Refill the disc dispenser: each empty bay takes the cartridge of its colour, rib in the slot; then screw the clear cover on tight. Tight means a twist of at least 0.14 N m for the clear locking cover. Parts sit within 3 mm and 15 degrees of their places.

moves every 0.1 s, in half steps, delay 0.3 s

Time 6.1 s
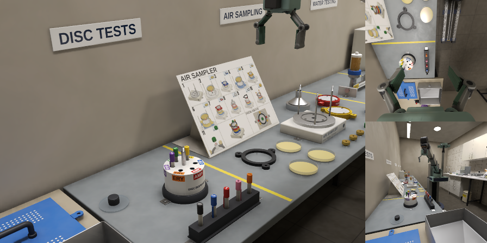C521 R561539470499600500569501428096e584493472

hold
B504500500
B513500500
B526500500
B539500500
B550500499
B559500499
B565500499
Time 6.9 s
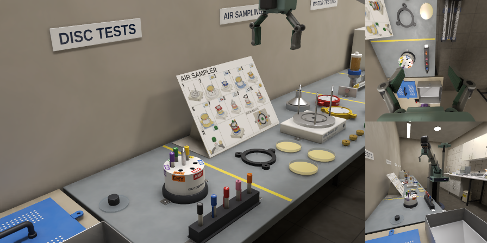C521 R554539464499600500569501428096e577493466

B568500500
B567500499
B564500499
B558500499
B549500500
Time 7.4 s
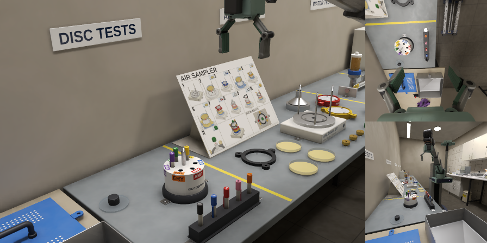C521 R530539441499600500569501427096e553493444

B539500500
B527500500
B513500500
hold
hold
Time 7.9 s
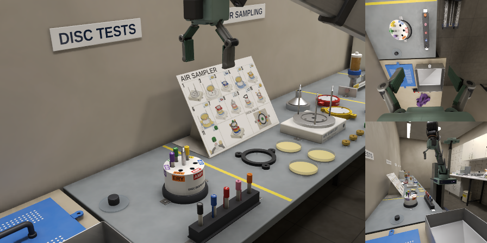C521 R512539424499600500569501427096e536493427

hold
hold
hold
R507524506500508500485
R513552509500518500460
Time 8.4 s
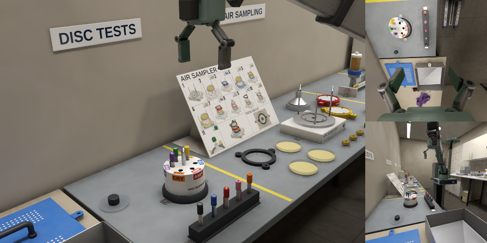C521 R513539425499600500569501427096e536493427

R525588515500532500460
R531610519500540500460
R528624518500540500460
R524626518500538500470
R516622510500532500500
R510616508500528500478
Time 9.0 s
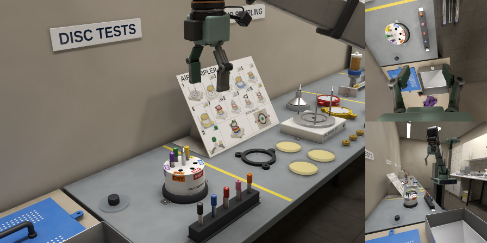C521 R517557428499600500551501414056e541509430

R506612504500522500500
R503606501500520500500
R500594500500518500500
R500578500500514500500
R500550500
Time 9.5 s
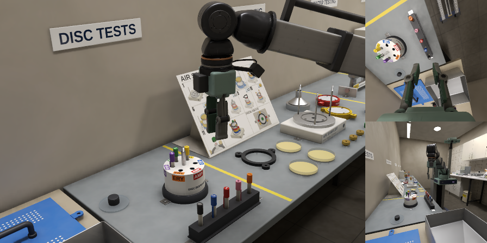C521 R519580429499600500534501406031e544531431

R500524500501504502500
hold
hold
hold
hold
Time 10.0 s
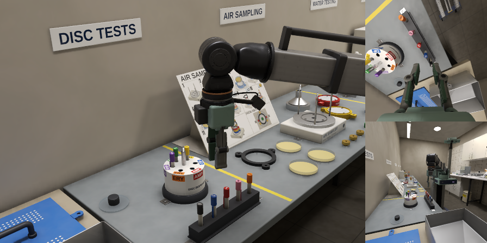C521 R519593429499600501526501404031e545540431

hold
R498524501
R494548501
R489572501
R487580500
R489582501
R494580501
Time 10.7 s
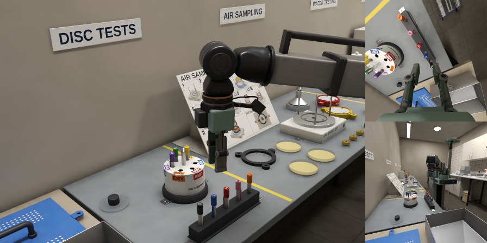C521 R519597429499600501526501404031e544546431

R496568500
R498554501
R500532500
R500516500
hold
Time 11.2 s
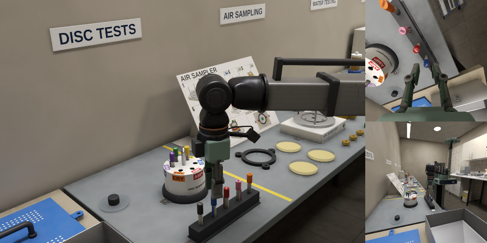C521 R517614429499600501526501404031e543559431

R500500500500500500469
hold
hold
hold
hold
hold
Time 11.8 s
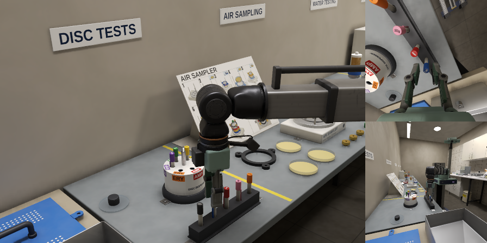C521 R517617430499600501526501404031e543561431

hold
hold
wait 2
R500472500
R500442500500496500500
R500410500500472500500
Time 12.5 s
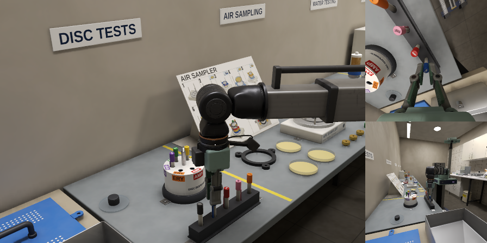C521 R517617430499600501526501404012e543561431

R499398503500444500500
R495398513500412500500
R494408529499390498500
R490430551499378498500
R485452568500374500500
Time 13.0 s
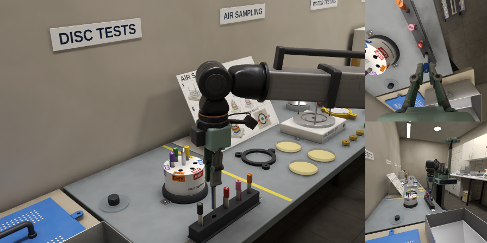C521 R517600430498600500551501414012e542546432

R480474591500374500500
R476492606500374500500
R473500618502372499500
R472504621501372502500
R473506618501374502500
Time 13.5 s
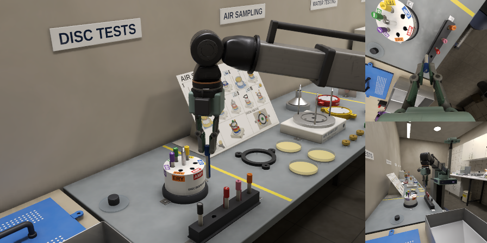C521 R514590445499600499599500488012e538537445

R475510613501380502500
R481522588502398499500
R488532559502422499500
R495528527500452500500
R498516510
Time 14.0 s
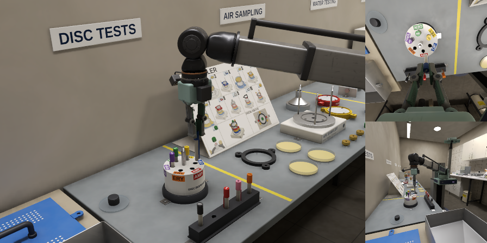C521 R508591470500600498571501570012e532539467

hold
hold
hold
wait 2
R501506502
R503512501
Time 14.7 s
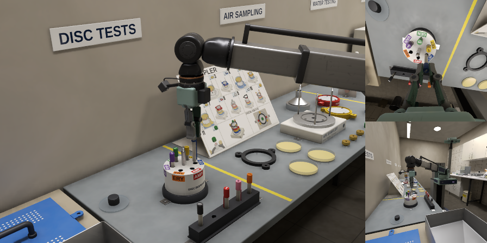C521 R507595473500600498555501584012e531542470

R503520501
R502528499
R500542500
R500554500
R500554500
R500544500
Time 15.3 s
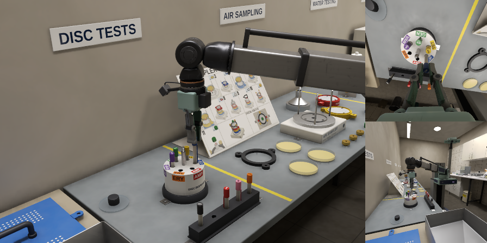C521 R508600474500600498555501584012e532546470

R500526500
hold
hold
R500504500500500500510
R500504500500500500506
